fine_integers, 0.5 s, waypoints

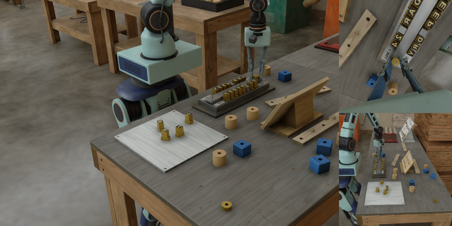R 266 302 62, 1 0 -100, -72 -69 0, 25. Base. Camera 1247 -875 704, -71 53 -47, 62 78 -7
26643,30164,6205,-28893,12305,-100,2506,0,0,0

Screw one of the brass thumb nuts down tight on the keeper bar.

26563,30075,6148,-28108,14002,-92,0,0,0,0
